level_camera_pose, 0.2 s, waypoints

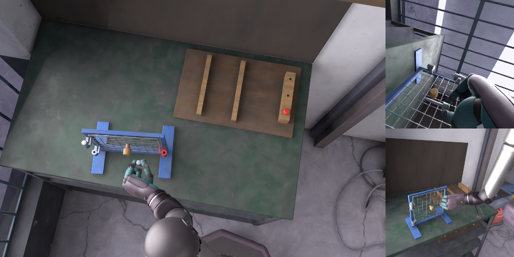R -162 1280 225, -4 42 90, -100 0 -5, 3, tips 15 34 124, 16 58 126, 6 45 63, -10 43 56, -22 42 51. Base. Camera 2282, 0 97 25, 100 0 0
R459820306496542590400500495003t500500500i500500500m500500500r500500500l500500500 B500500500

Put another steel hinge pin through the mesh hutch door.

R441824308499542591400500499000t502512496i502488496
